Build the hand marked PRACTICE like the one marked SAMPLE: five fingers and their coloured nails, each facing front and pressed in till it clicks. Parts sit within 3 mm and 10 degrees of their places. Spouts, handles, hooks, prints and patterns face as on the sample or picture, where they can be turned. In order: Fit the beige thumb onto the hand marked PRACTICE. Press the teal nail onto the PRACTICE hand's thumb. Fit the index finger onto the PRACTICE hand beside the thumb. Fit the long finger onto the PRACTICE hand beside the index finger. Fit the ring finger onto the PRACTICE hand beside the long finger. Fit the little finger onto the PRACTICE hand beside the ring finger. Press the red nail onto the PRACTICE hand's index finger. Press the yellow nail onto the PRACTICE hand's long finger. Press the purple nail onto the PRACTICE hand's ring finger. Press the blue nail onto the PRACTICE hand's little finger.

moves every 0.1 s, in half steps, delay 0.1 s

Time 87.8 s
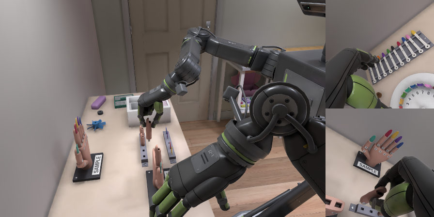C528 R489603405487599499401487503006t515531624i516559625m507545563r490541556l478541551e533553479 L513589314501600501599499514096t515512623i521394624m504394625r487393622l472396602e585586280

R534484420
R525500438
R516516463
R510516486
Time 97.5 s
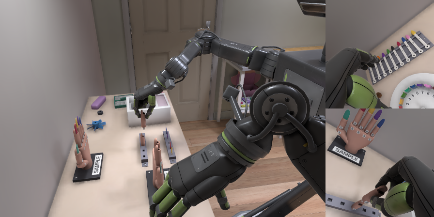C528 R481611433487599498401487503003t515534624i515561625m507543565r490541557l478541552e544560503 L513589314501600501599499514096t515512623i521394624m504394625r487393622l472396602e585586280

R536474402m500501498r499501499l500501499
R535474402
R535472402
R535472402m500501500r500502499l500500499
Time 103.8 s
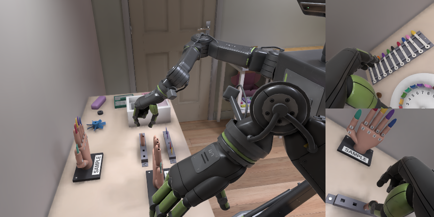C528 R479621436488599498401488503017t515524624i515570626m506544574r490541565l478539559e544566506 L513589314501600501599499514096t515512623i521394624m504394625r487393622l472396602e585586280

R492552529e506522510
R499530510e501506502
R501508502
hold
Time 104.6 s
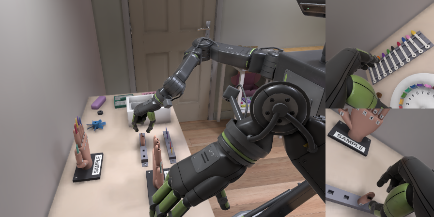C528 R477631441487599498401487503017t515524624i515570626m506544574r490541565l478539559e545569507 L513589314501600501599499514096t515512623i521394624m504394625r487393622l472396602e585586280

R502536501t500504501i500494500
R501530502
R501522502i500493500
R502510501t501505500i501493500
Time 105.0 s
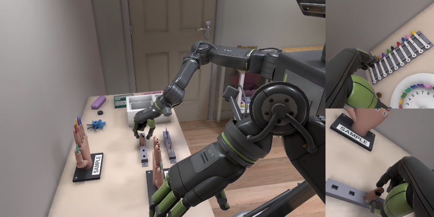C528 R477640442487599499401487503012t515527625i515565626m506544574r490541565l478539559e544573506 L513589314501600501599499514096t515512623i521394624m504394625r487393622l472396602e585586280

Rt500506500i501493500
Rt500506500i501493500
Rt500502499i500497499
Rt501505498i501493497m500500499
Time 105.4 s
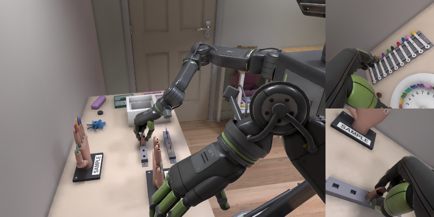C528 R477641441487599498401487503006t515531625i516560627m506544574r490541565l478539559e544573506 L513589314501600501599499514096t515512623i521394624m504394625r487393622l472396602e585586280

Rt501510497i502489496m500500497r500500497l501501498
Rt501513496i502488496
Rm500500497l501501497
R502494501t501513496m500500497r500500497l501500498
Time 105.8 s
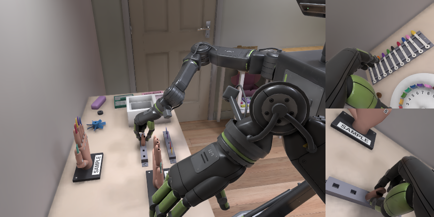C528 R477641441487599498401487503005t515531624i516558626m506544572r490541563l479540558e544573506 L513589314501600501599499514096t515512623i521394624m504394625r487393622l472396602e585586280

R502480501m500500497l500500498
R502460499i502488496m500500497r500500497l500500498
R505438489
R511426474m500500497r500500497l500501498
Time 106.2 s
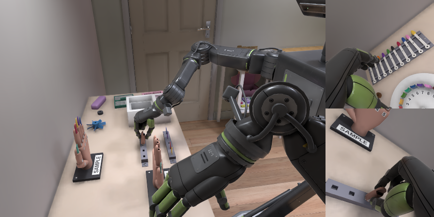C528 R477635441487599498401487503005t515532624i516558626m506544568r490541560l479540555e544570506 L513589314501600501599499514096t515512623i521394624m504394625r487393622l472396602e585586280

R522430450
R529440431
R533450422t502512497m500500497r500501498l500501498
R534452418
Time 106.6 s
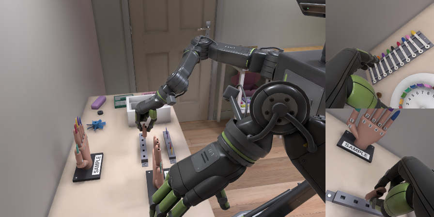C528 R482621429487599498401487503005t515532624i516558626m506544566r490541558l479541553e540564499 L513589314501600501599499514096t515512623i521394624m504394625r487393622l472396602e585586280

R534452418e470464434
R534452420m500501498r499501499l500500499e473464431
R533454422
R532462426
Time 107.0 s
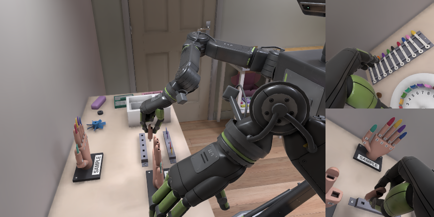C528 R489611411487599499401487503005t515532625i516558626m506545563r490542556l478542551e534557484 L513589314501600501599499514096t515512623i521394624m504394625r487393622l472396602e585586280

R524482442
R516504463
R509510484
hold
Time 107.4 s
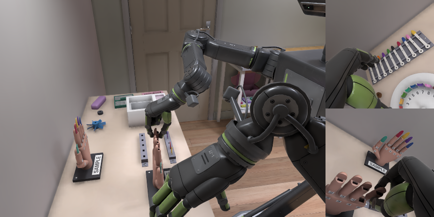C528 R494609399487599499401487503005t515532625i516558626m506545562r490542556l478542551e532556475 L513589313501600501599499514096t515512623i521394624m504394625r487393622l472396602e585586280

hold
hold
hold
hold
hold
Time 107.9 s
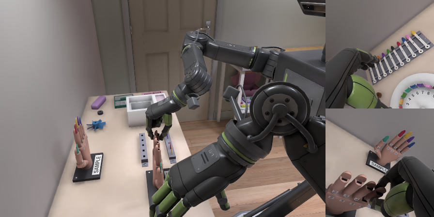C528 R494609399487599498401487503005t515532625i516558626m506545562r490542556l478542551e532556476 L513589314501600501599499514096t515512623i521394624m504394625r487393622l472396602e585586280

R503498505
hold
hold
hold
R499500502499502498500
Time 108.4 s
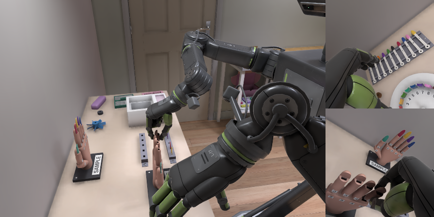C528 R494609399487599498401487503005t515532625i516558626m506545562r490542556l478542551e532556476 L513589314501600501599499514096t515512623i521394624m504394625r487393622l472396602e585586280

R495502503498502493500
R495506503498502493500
R497508503499502496500
R499508502
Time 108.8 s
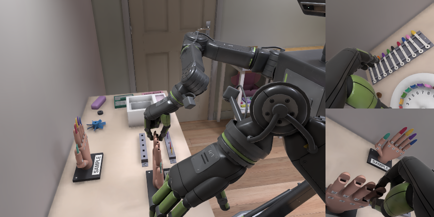C528 R493611399492600497400492505005t515532625i516558626m506545562r490542556l478542551e531557476 L513589314501600501599499514096t515512623i521394624m504394625r487393622l472396602e585586280

R501506502
R503506503
R503508503
R501508502
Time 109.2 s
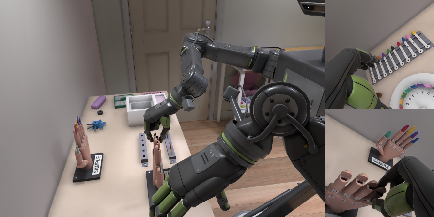C528 R493613400492600498400492505005t515532625i516558626m506545562r490542556l478542551e531558476 L513589314501600501599499514096t515512623i521394624m504394625r487393622l472396602e585586280

R502508501
R502506501
hold
hold
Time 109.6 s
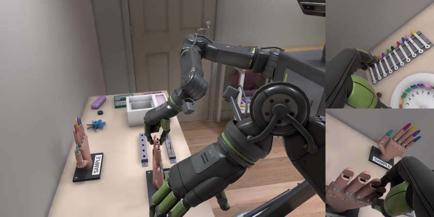C528 R493614399492600498400492505005t515532625i516558626m506545562r490542556l478542551e531559475 L513589314501600501599499514096t515512623i521394624m504394625r487393622l472396602e585586280

R503502503t502515495i502485495m500499501r500501500
R505506503t503525491i504476490r500501501l501500501
R505508503t504531487i506471486r500501500l501500500
R507510504t504530487i506470485
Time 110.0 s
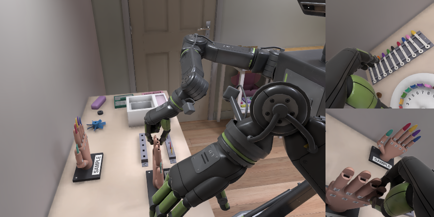C528 R493614400491600497401491505003t515533624i517559626m506545563r490543557l478542552e531559476 L513589314501600501599499514096t515512623i521394624m504394625r487393622l472396602e585586280

R508512502i505468484
R506514502i506469484
R505516503
R505520503
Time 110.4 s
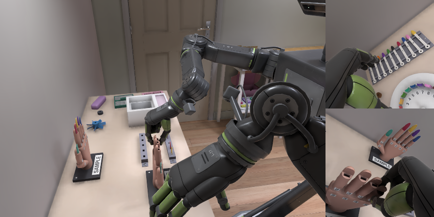C528 R493615399490599497401491505003t515534624i516559626m506545563r490543556l478542551e531559476 L513589314501600501599499514096t515512623i521394624m504394625r487393622l472396602e585586280

R505522503
R505524503
R505528503
R505530503
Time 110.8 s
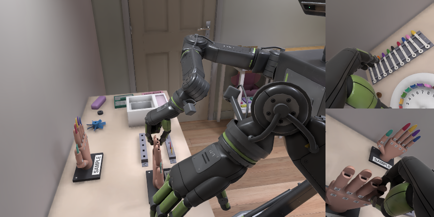C528 R493615399490599497401490505003t515534624i516559626m506545563r490543556l478542551e531559476 L513589314501600501599499514096t515512623i521394624m504394625r487393622l472396602e585586280

hold
hold
hold
R508522502
R505516503
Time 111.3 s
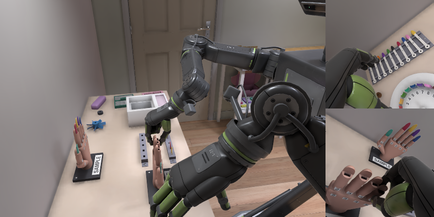C528 R493615400490599497401490505002t515535623i516560626m506545563r490543556l478542551e531560476 L513589314501600501599499514096t515512623i521394624m504394625r487393622l472396602e585586280

R506512502
R506506502
R506500502
R506496502
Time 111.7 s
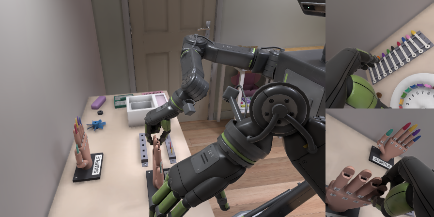C528 R493615400491600497401491505002t515535623i516560626m506545563r490543556l478542551e531559476 L513589314501600501599499514096t515512623i521394624m504394625r487393622l472396602e585586280

hold
hold
R504498501t502515495i503482494
R501498502t500499500i500499500
R499498502t500498500i500502500
